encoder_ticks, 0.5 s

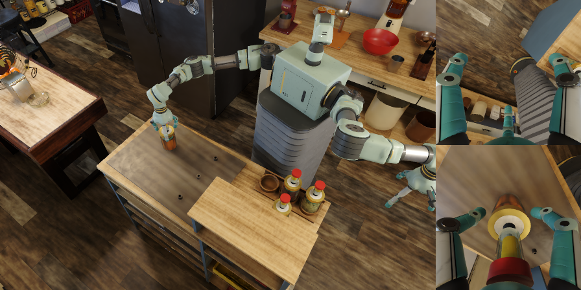R joints 77 44 -69 71 119 -121 -55, 587 -358 129, 0 1 -100, -51 86 1, 87, tips 0 -52 147, 45 26 147, -45 26 147. L joints 115 20 77 114 -82 -101 60, 163 586 282, 0 0 -100, 96 -27 0, 142, tips 0 82 147, 71 -41 147, -71 -41 147. Torso joints 384. Base. Camera 990 540 1221, -39 -48 -79, -76 64 -1
2925,2543,1265,2853,3401,669,1427,87,0,-52,147,45,26,147,-45,26,147,3362,2281,2922,3341,1118,896,2732,142,0,82,147,71,-41,147,-71,-41,147,384,0,0,2048

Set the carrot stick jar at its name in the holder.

2922,2543,1265,2856,3397,672,1427,88,0,-51,147,44,25,147,-45,26,147,3362,2281,2922,3341,1118,896,2732,142,0,82,147,71,-41,147,-71,-41,147,384,0,0,2048
